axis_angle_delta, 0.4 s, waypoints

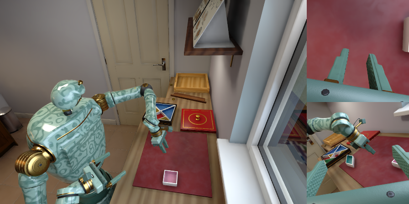R 399 -103 258, 40 91 -7, 89 -41 -20, 110. L 534 188 87, 36 0 -93, -1 -100 -1, 31. Base. Camera 778 -472 903, -34 76 -56, 93 36 -7

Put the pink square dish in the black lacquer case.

right position: -0.1 0.0 0.0; rotation: 0.33 -0.67 0.67 0.1
left position: 5.5 -10.6 -0.6; rotation: -0.10 0.09 0.99 8.8
base: 0.0 0.0 0.0
